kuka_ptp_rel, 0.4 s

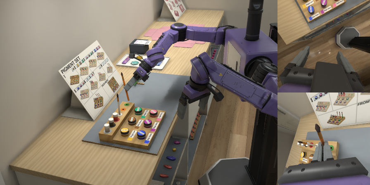R joints 95 22 86 90 34 69 74, 653 22 146, 72 25 -65, -4 -92 -39, 7. L joints 111 91 97 112 -22 -131 15, 404 396 232, 13 -22 -97, -86 -51 0, 94. Torso joints 673. Base. Camera 598 1388 885, 0 -87 -49, -100 4 -6

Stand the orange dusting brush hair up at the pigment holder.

R: PTP_REL {A1 2.85, A2 -8.27, A3 -6.78, A4 -6.29, A5 -4.00, A6 -0.61, A7 -9.11}
R: GRIP(4.6)
L: PTP_REL {A1 0.00, A2 -0.06, A3 0.00, A4 0.01, A5 -0.01, A6 0.00, A7 0.06}
L: GRIP(94.0)
